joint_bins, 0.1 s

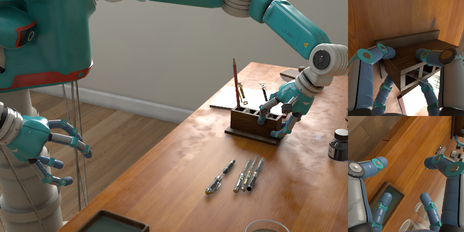R joints 64 19 -62 88 87 -54 12, 405 122 101, -14 72 -68, 61 60 52, 71, tips 0 -42 123, 42 0 123, 0 42 123, -42 0 123. L joints 25 83 -42 65 -71 100 -108, 286 597 41, -41 -38 -83, 6 -92 39, 44, tips 0 27 122, 29 0 122, 0 -30 123, -32 0 122. Torso joints 391. Camera 1190 103 555, -87 24 -44, 28 96 -2

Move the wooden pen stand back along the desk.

128 128 128 128 128 128 128 144 128 128 128 128 128 128 128 128 128 128 128 128 128 128 128 128 128 128 128 59 128 134 132 136 128 134 128 119 135 119 128 134 128
